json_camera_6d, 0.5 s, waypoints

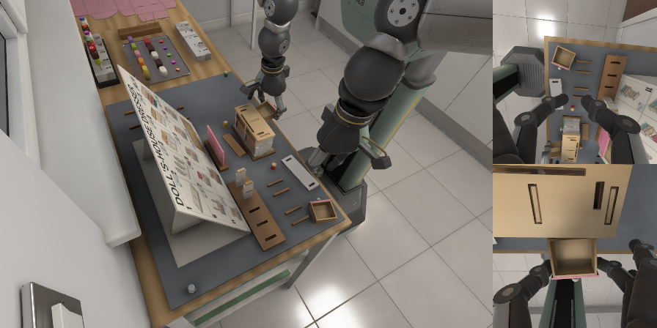R 73 -175 850, 3 52 85, -55 -71 45, 51, tips 0 -36 145, 23 78 145, 0 33 146, -23 81 144. L 166 7 571, -5 58 81, -88 36 -31, 16, tips 0 17 145, 23 -103 129, 0 -16 147, -23 -103 129. Base. Camera 1471, 5 -58 -81
{"right": {"position": [0.073, -0.175, 0.850], "rotation": [-0.836, 0.481, -0.262, -0.547, -0.707, 0.448], "gripper": 0.051, "thumb": [0.000, -0.036, 0.145], "index": [0.023, 0.078, 0.145], "middle": [0.000, 0.033, 0.146], "ring": [-0.023, 0.081, 0.144]}, "left": {"position": [0.166, 0.007, 0.571], "rotation": [0.475, 0.729, -0.493, -0.879, 0.361, -0.313], "gripper": 0.016, "thumb": [0.000, 0.017, 0.145], "index": [0.023, -0.103, 0.129], "middle": [0.000, -0.016, 0.147], "ring": [-0.023, -0.103, 0.129]}, "base": [0.000, 0.000, 0.000]}

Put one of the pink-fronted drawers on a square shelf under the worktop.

{"right": {"position": [0.069, -0.177, 0.849], "rotation": [-0.837, 0.481, -0.262, -0.547, -0.707, 0.448], "gripper": 0.037, "thumb": [0.000, -0.025, 0.143], "index": [0.023, 0.079, 0.145], "middle": [0.000, 0.015, 0.142], "ring": [-0.023, 0.081, 0.144]}, "left": {"position": [0.166, 0.007, 0.572], "rotation": [0.475, 0.728, -0.494, -0.879, 0.361, -0.313], "gripper": 0.015, "thumb": [0.000, 0.018, 0.144], "index": [0.023, -0.104, 0.129], "middle": [0.000, -0.016, 0.147], "ring": [-0.023, -0.102, 0.130]}, "base": [0.000, 0.000, 0.000]}
